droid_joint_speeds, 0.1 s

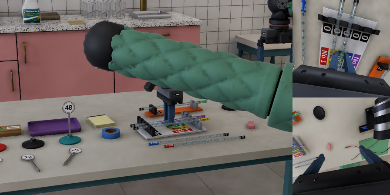R joints 98 23 -84 91 -83 98 -111, 802 24 211, 0 0 -100, 0 -100 0, 110. L joints 111 56 -122 98 100 -74 136, 801 409 29, 0 0 -100, 99 15 0, 18. Torso joints 475. Camera -703 850 574, 93 -22 -28, -23 -97 0

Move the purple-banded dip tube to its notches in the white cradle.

[0.00, 0.00, 0.00, 0.00, 0.00, 0.00, 0.00, 0.00, 0.01, 0.02, 0.00, 0.06, -0.08, 0.04, -0.03, 1.00, 0.000]
